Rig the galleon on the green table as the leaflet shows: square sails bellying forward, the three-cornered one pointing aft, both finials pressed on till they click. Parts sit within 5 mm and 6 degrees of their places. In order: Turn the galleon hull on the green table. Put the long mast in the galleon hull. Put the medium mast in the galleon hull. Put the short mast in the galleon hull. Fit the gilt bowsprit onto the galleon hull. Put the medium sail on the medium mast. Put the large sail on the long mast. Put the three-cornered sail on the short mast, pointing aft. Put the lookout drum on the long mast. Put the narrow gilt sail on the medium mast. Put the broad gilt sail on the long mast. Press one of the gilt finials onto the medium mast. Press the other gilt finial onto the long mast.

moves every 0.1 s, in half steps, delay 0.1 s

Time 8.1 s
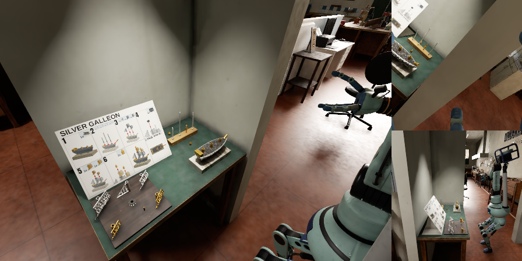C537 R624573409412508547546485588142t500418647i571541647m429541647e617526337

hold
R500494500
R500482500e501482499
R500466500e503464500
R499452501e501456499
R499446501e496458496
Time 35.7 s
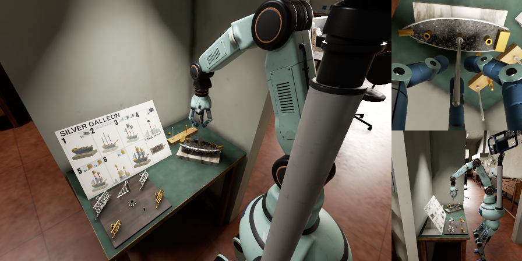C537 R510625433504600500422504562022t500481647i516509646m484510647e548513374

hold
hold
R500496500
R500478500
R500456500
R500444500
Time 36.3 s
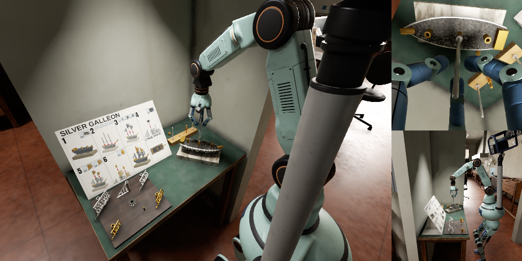C537 R509622433504600500422503562022t500481647i516509646m484510647e548513373

R500438500
R500436503
R499438507
R494450527
R490464551499498501500
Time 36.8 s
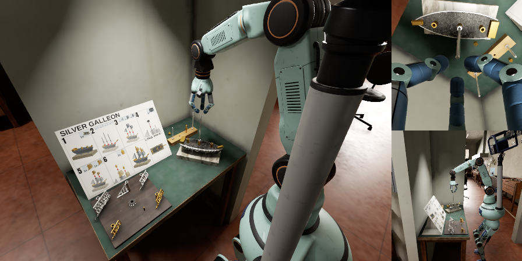C537 R509604435504600500422503562022t500481647i516509646m484510647e552510369

R486484577
R482502593500498503500
R481518597
R483530597501498501500
R483542594501498501500
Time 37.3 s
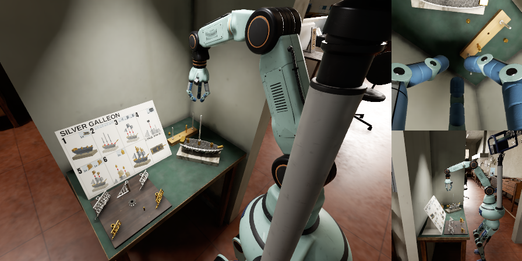C537 R505605459503600499421503561022t500481647i516509646m484510647e545521386

R483550591503498503500
R483560583503498503500
R486570574503498503500
R489578558
R491578541
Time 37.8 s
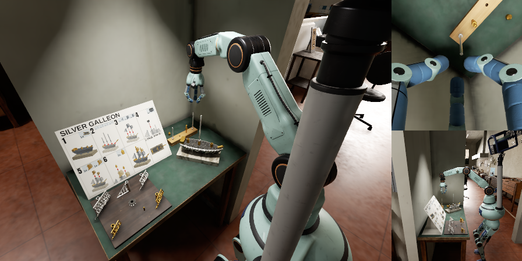C537 R502619479501600499420502560022t500481647i516509646m484510647e540537402

R496566521
R499548507501500501500
R499526501
hold
R500500500
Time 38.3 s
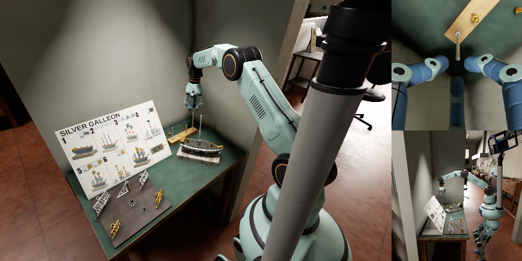C537 R501633483501600500420501560022t500481647i516509646m484510647e538547408

hold
R500504500t500501500m501499500
R499520499501498501500t500504498i496497498m505497497
R499540499t500503500i498499500m502498500
R499552499t500503499i496498499m504497499
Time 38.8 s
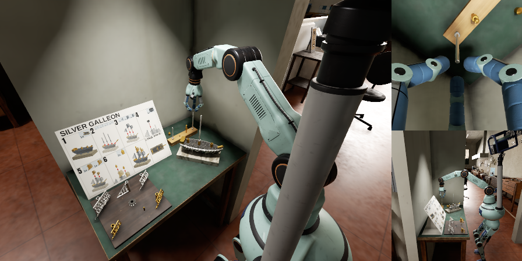C537 R501635483500600501419500559018t500483646i515508646m486509646e538547408

R499556501t500505498i494497497m506496497
R499548501t500501500i499499500m501499500
R500534500t500503499i496498498m504498498
R501516499t500498501i502501501m498501501
Rt500498501i503502502m497502502
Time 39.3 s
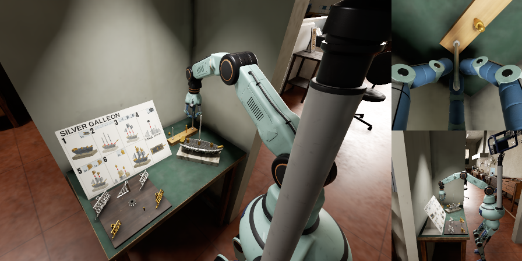C537 R501647483500600501419500559009t500486645i510506644m490506645e536551410

R500500500
hold
Rt500504501i497498501m503498501
hold
Rt500505500i496497500m505497500
Rt500506499i495497499m506497499
